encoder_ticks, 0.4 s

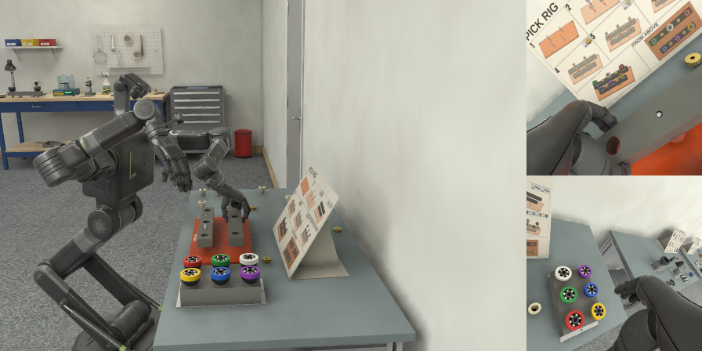R joints 133 71 -94 101 -103 97 -128, 474 -431 321, 0 0 -100, 88 -47 0, 96, tips 15 -12 123, 21 106 124, 4 106 125, -13 107 122, -28 104 102. L joints 101 1 -99 86 60 -92 107, 522 -64 82, 0 2 -100, -94 -35 0, 44, tips 15 -17 125, 24 -75 126, 6 -75 126, -10 -43 56, -22 -42 51. Torso joints 225. Base. Camera 1093 -1653 706, -27 93 -26, 96 28 -1
3557,2857,978,3198,871,3150,596,96,15,-12,123,21,106,124,4,106,125,-13,107,122,-28,104,102,3194,2059,917,3028,2728,999,3263,44,15,-17,125,24,-75,126,6,-75,126,-10,-43,56,-22,-42,51,225,0,0,2048

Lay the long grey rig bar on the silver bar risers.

3559,2857,979,3198,871,3152,596,96,15,-12,123,21,106,124,4,106,125,-13,107,122,-28,104,102,3193,2057,905,3028,2727,1009,3271,29,18,-50,115,23,-59,122,5,-58,120,-11,-43,56,-21,-41,51,224,0,0,2048
